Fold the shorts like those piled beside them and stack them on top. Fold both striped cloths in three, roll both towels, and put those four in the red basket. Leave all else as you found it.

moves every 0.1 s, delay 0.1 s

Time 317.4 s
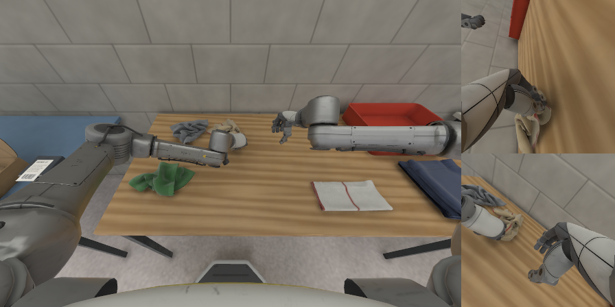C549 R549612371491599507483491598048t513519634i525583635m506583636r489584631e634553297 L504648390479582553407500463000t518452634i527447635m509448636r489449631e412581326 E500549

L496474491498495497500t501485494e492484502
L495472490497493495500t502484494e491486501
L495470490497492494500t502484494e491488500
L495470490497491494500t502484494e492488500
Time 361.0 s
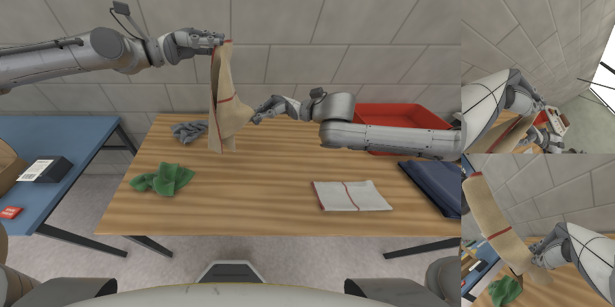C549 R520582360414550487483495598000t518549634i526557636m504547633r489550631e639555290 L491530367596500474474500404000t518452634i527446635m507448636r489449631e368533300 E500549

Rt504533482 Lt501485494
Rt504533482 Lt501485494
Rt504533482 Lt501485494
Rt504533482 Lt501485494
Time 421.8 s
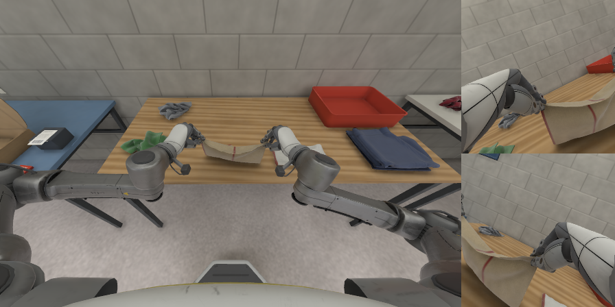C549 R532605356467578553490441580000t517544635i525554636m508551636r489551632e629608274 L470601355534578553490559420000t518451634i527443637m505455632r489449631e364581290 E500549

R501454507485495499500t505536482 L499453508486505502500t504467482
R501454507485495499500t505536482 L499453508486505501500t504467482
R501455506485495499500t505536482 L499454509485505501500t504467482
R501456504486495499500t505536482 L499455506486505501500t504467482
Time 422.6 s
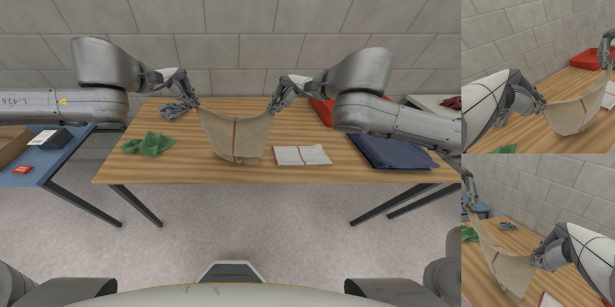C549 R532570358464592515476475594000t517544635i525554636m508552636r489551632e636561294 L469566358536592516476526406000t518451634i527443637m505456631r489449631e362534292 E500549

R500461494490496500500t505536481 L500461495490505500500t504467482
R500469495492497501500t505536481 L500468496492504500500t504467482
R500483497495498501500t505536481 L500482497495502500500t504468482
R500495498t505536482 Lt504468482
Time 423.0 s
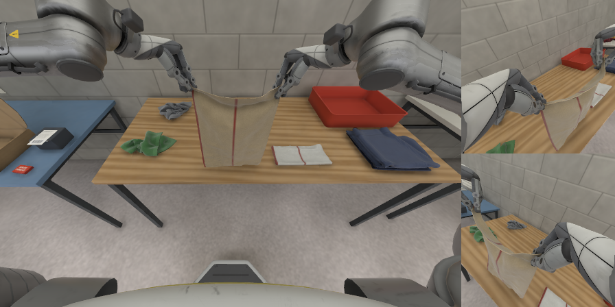C549 R533556356463593502471486595000t517544635i525554636m508552636r489551632e635547296 L469552356537593503471514405000t518450634i527443637m505456631r489449631e364522290 E500549

Rt505536482 Lt504468482
Rt505536482 L500500498t504468483
Rt505536481 Lt504468483
Rt505536481 Lt504468483
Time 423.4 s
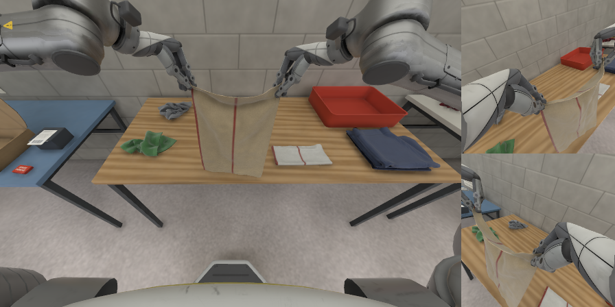C549 R533556356463593501471487595000t517544635i525554636m508552636r489551632e635546296 L469551356537593502471513405000t518450634i527443637m505456631r489449631e364521289 E500549

Rt505536481 L500499498t504468483
Rt505536482 L500500497t504468482
Rt505536482 Lt504468482
R499499498t505536482 Lt504468483
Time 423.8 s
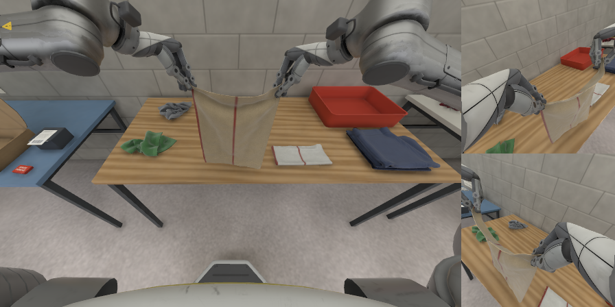C549 R533556356463593501471487595000t517544635i525554636m508552636r489551632e635546296 L469551355537593502471513405000t518450634i527443637m505456631r489449631e364521289 E500549

Rt505536481 Lt504468483
Rt505536481 Lt504468483
Rt505536481 L500499499t504468483
Rt505536482 Lt504468483
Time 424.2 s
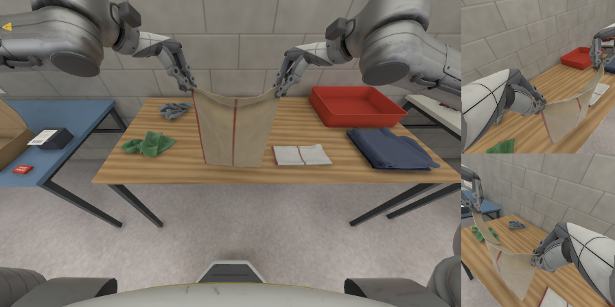C549 R532556355463593501471487595000t517544635i525554636m508552636r489551632e635546296 L469552355537593502471513405000t518450634i527443637m505456631r489449631e364521289 E500549

Rt505536482 Lt504468482
Rt505536482 Lt504468482
Rt505536481 Lt504468483
Rt505536481 Lt504468483
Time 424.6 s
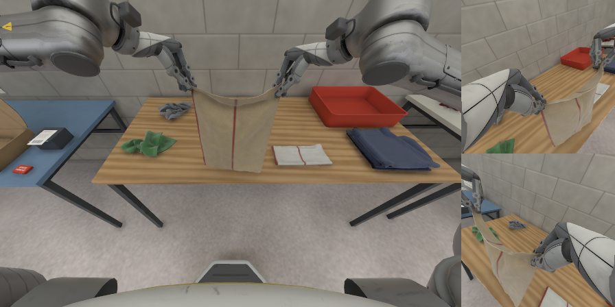C549 R532556356463593501471487595000t517544635i525554636m508552636r489551632e635546296 L469551355537593502471513405000t518450634i527443637m505456631r489449631e364521289 E500549

Rt505536481 Lt504468483
Rt505536482 Lt504468483
Rt505536482 Lt504468483
Rt505536482 Lt504468483
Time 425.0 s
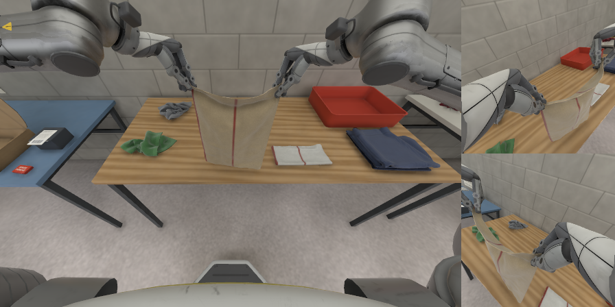C549 R532556356463593501471487595000t517544635i525554636m508552636r489551632e635546296 L469551355537593502471513405000t518450634i527443637m505456631r489449631e364521289 E500549

Rt505536481 Lt504468483
Rt505536481 Lt504468482
Rt505536481 Lt504468482
Rt505536482 Lt504468483
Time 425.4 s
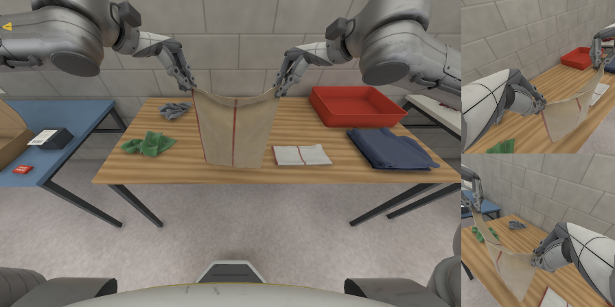C549 R532556356463593501471487595000t517544635i525554636m508552636r489551632e635546296 L469551355537593502471513405000t518450634i527443637m505456631r489449631e364521289 E500549

Rt505536482 Lt504468483
Rt505536482 Lt504468483
Rt505536481 Lt504468483
Rt505536481 Lt504468483
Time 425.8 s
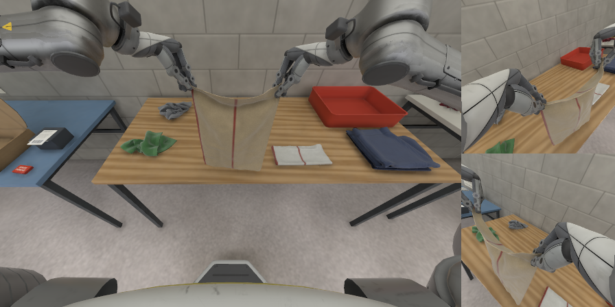C549 R532556356463593501471487595000t517544635i525554636m508552636r489551632e635546296 L469551355537593502471513405000t518450634i527443637m505456631r489449631e364521289 E500549

Rt505536481 Lt504468483
Rt505536482 Lt504468482
Rt505536482 Lt504468482
Rt505536482 Lt504468483
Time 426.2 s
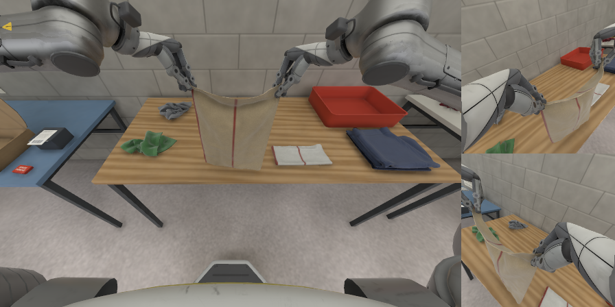C549 R532556356463593501471487595000t517544635i525554636m508552636r489551632e635546296 L469551355537593502471513405000t518450634i527443637m505457631r489449631e364521289 E500549

Rt505536481 Lt504468483
Rt505536481 Lt504468483
Rt505536481 Lt504468483
Rt505536482 Lt504468483
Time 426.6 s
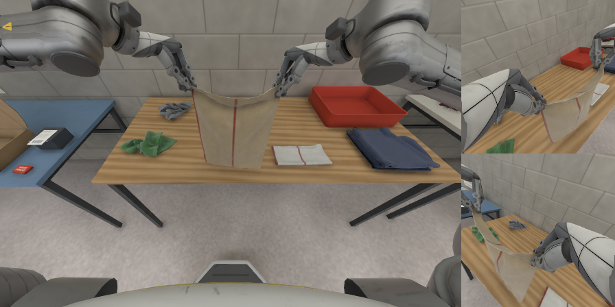C549 R532556356463593501471487595000t517544635i525554636m508552636r489551632e635546296 L469551355537593502471513405000t518450634i527443637m505457631r489449631e364521289 E500549

Rt505536482 Lt504468483
Rt505536482 Lt504468483
Rt505536481 Lt504468482
Rt505536481 Lt504468482
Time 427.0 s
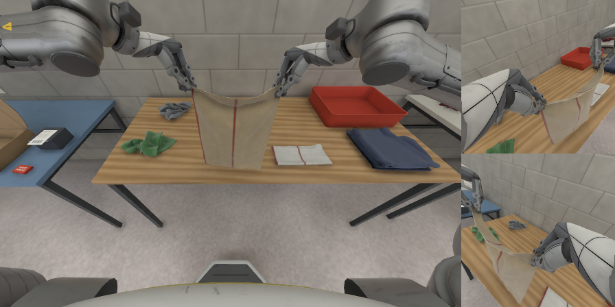C549 R532556356463593501471487595000t517544635i525554636m508552636r489551632e635546296 L469551355537593502471513405000t518450634i527443637m505457631r489449631e364521289 E500549

Rt505536481 Lt504468483
Rt505536482 Lt504468483
Rt505536482 Lt504468483
Rt505536482 Lt504468483
Rt505536481 Lt504468483
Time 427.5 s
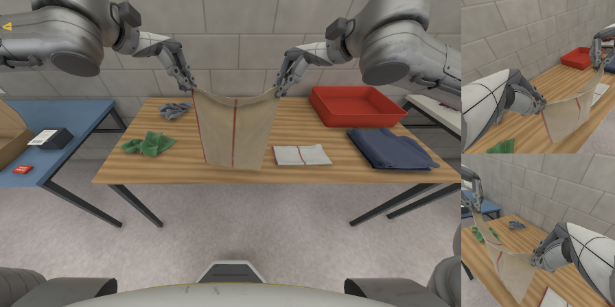C549 R532556356463593501471487595000t517544635i525554636m508552636r489551632e635546296 L469551355537593502471513405000t518450634i527443637m505457631r489449631e364521289 E500549

R500500496499499500500t505536481 L500499496499500500500t504468483
R500501486496497501500t505536481 L499501485496502499500t504468483
R501502476492495502500t505536482 L499502474492505498500t504468482
R501502470490494502500t505536482 L499503468490507497500t504468482
